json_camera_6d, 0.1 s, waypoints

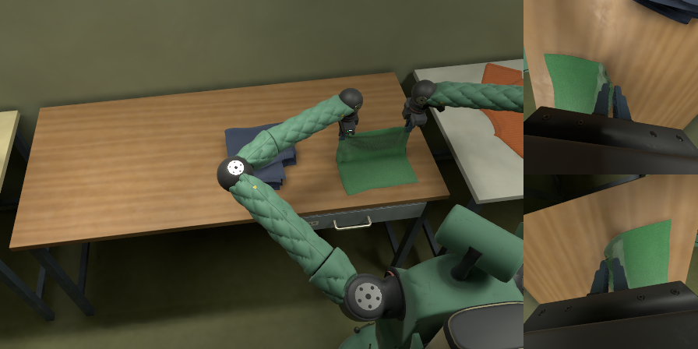R 580 -185 1839, 0 52 85, 14 85 -51, 9. L 314 -152 1821, 1 52 85, -14 -84 52, 9. Base. Camera 1656, -2 -60 -80
{"right": {"position": [0.580, -0.185, 1.839], "rotation": [0.990, -0.119, 0.073, 0.139, 0.846, -0.514], "gripper": 0.009}, "left": {"position": [0.314, -0.152, 1.821], "rotation": [-0.990, 0.122, -0.068, -0.140, -0.842, 0.520], "gripper": 0.009}, "base": [0.000, 0.000, 0.000]}

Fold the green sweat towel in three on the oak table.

{"right": {"position": [0.584, -0.163, 1.828], "rotation": [0.990, -0.116, 0.076, 0.138, 0.886, -0.443], "gripper": 0.007}, "left": {"position": [0.319, -0.130, 1.808], "rotation": [-0.990, 0.122, -0.067, -0.139, -0.879, 0.457], "gripper": 0.006}, "base": [0.000, -0.001, 0.000]}
